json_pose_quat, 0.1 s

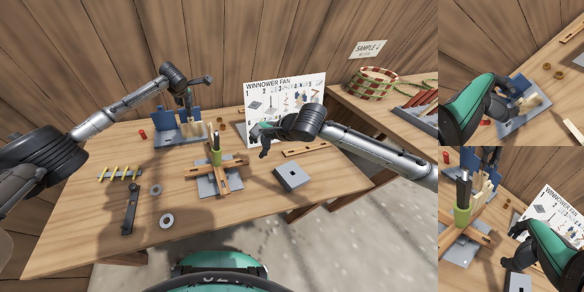R 468 -128 170, -1 6 -100, 97 23 1, 52, tips 15 13 124, 23 80 126, 7 80 126, -10 41 65, -22 39 59. L 666 139 179, 0 -1 -100, -99 -15 0, 30, tips 15 -24 124, 24 -70 126, 7 -69 125, -10 -40 66, -21 -39 59. Base. Head 1 42. Camera 134 1 560, 66 1 -75, 2 -100 0
{"right": {"position": [0.468, -0.128, 0.170], "rotation": [0.022, -0.618, -0.785, -0.021], "gripper": 0.052, "thumb": [0.015, 0.013, 0.124], "index": [0.023, 0.080, 0.126], "middle": [0.007, 0.080, 0.126], "ring": [-0.010, 0.041, 0.065], "little": [-0.022, 0.039, 0.059]}, "left": {"position": [0.666, 0.139, 0.179], "rotation": [0.005, 0.758, -0.652, 0.002], "gripper": 0.030, "thumb": [0.015, -0.024, 0.124], "index": [0.024, -0.070, 0.126], "middle": [0.007, -0.069, 0.125], "ring": [-0.010, -0.040, 0.066], "little": [-0.021, -0.039, 0.059]}, "base": [0.000, 0.000, 0.000], "head": [0.015, 0.737]}

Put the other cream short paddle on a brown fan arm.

{"right": {"middle": [0.006, 0.080, 0.126], "little": [-0.021, 0.039, 0.059]}, "left": {"position": [0.669, 0.142, 0.164], "rotation": [0.005, 0.783, -0.622, 0.003], "index": [0.024, -0.070, 0.125], "ring": [-0.010, -0.040, 0.065]}}
